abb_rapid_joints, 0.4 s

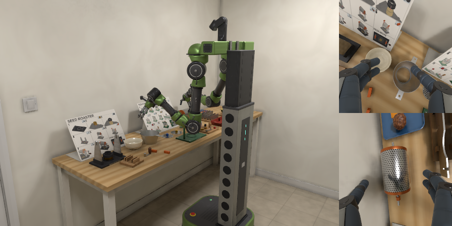R joints 24 27 74 11 -41 148, 717 -517 931, 30 -32 -90, -95 0 -32, 118, tips 0 -68 145, 12 66 147, -12 67 146. L joints 28 -4 137 49 -96 97, 492 322 1052, 56 13 -82, 39 -91 12, 66, tips 0 42 145, 12 -41 147, -12 -41 146. Torso joints 654. Base. Camera -935 1707 1560, 62 -74 -24, -77 -64 0
T_ROB_R: MoveAbsJ [24.3,27.2,74.1,11.0,-40.8,147.8], vmax, fine, tool0;
T_ROB_R: g_MoveTo 117.9;
T_ROB_R: Set_thumb [0.0,-68.3,145.5];
T_ROB_R: Set_index [11.5,66.2,146.9];
T_ROB_R: Set_middle [-11.5,67.1,146.4];
T_ROB_L: MoveAbsJ [28.1,-3.6,136.7,48.9,-95.6,96.7], vmax, fine, tool0;
T_ROB_L: g_MoveTo 66.2;
T_ROB_L: Set_thumb [0.0,42.1,145.4];
T_ROB_L: Set_index [11.5,-41.2,146.7];
T_ROB_L: Set_middle [-11.5,-41.2,146.5];
Set_torso [654.2];
Set_base [0.0,0.0,0.0];

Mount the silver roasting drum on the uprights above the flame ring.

T_ROB_R: MoveAbsJ [25.0,30.2,63.4,16.4,-34.1,142.0], vmax, fine, tool0;
T_ROB_R: g_MoveTo 109.7;
T_ROB_R: Set_thumb [0.0,-63.2,146.5];
T_ROB_R: Set_index [11.5,62.2,147.4];
T_ROB_R: Set_middle [-11.5,62.0,147.5];
T_ROB_L: g_MoveTo 66.1;
T_ROB_L: Set_thumb [0.0,41.7,145.3];
T_ROB_L: Set_index [11.5,-40.8,146.7];
T_ROB_L: Set_middle [-11.5,-41.0,146.4];
